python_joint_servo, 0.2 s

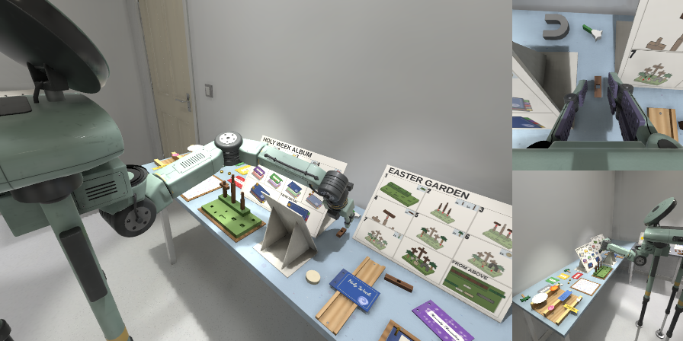R joints -7 105 99 86 -69 -78 93, 834 -326 884, 59 3 -81, 5 -100 0, 35. Torso joints 616. Base. Camera 111 -615 1439, 61 64 -46, 73 -68 2
arm.servo_j([-0.124, 1.829, 1.725, 1.510, -1.205, -1.360, 1.629])
arm.gripper.move(0.035)
torso.move(0.616)
base.move(0.000, 0.000, 0.000)

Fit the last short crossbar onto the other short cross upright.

arm.servo_j([-0.122, 1.812, 1.735, 1.505, -1.190, -1.351, 1.625])
